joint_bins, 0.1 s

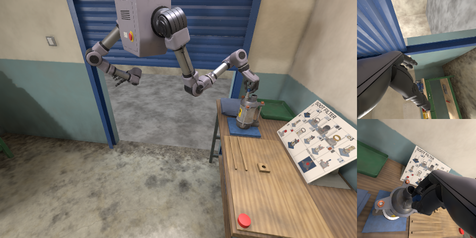R joints 19 1 98 -31 -96 53, 517 -369 1137, 1 0 -100, 46 -89 0, 9, tips 10 32 124, 21 55 125, 5 56 125, -12 43 56, -28 40 51. L joints -57 12 115 -43 -111 73, -87 464 1054, -83 26 -49, -21 -96 -16, 96, tips 15 12 123, 26 -105 124, 5 -106 125, -16 -106 122, -40 -102 103. Torso joints 682. Base. Camera -399 -910 1543, 48 69 -54, 83 -56 1

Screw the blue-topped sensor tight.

128 128 128 128 128 128 26 129 127 128 128 128 128 128 128 128 128 128 128 128 128 128 128 128 128 128 128 128 255 128 128 128 128 128 128 128 128 128 128 128 128 128 128 128 128 128 128 128
